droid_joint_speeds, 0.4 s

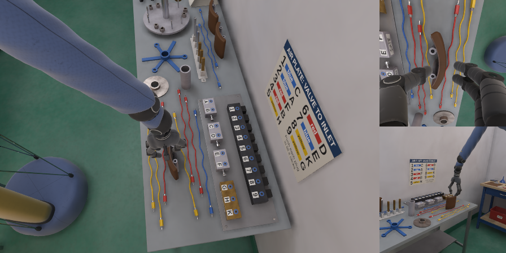R joints 18 118 -97 96 -8 22 -21, 82 -972 167, 7 3 -100, -25 97 1, 44, tips 0 -34 176, 15 32 178, -15 32 178. Torso joints 899. Base. Camera -266 -1114 1041, 47 6 -88, 11 -99 -1

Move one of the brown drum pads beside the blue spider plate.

[0.35, -0.17, -0.52, -0.21, 0.61, 0.17, 0.06, 0.77, 0.000, 0.001, 0.002, 0.000, -0.002, 0.001, 0.000, -0.001, 0.001, 0.001, 0.000, 0.000, 0.004]
